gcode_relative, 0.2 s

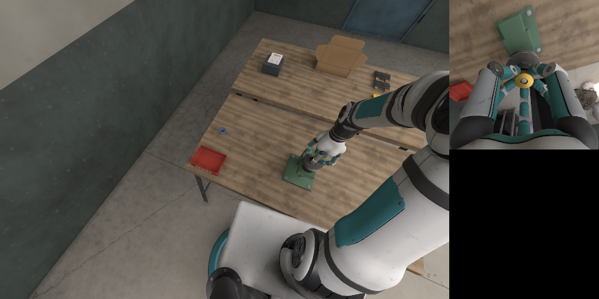R 466 -35 245, 0 0 -100, -99 -17 0, 32, tips 0 -24 147, 23 -8 147, 14 19 147, -13 19 147, -23 -8 147. Camera 5 209 924, 47 16 -87, 33 -94 0

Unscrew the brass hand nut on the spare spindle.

G91 G1 X0.8 Y-0.5 Z0.3 A0.0 B0.0 C6.4 S14.7
M100 (thumb) 0.0 7.6 -4.6
M100 (index) -11.1 3.0 -7.6
M100 (middle) -6.2 -8.2 -6.8
M100 (ring) 5.6 -9.6 -7.3
M100 (little) 11.0 3.8 -6.9
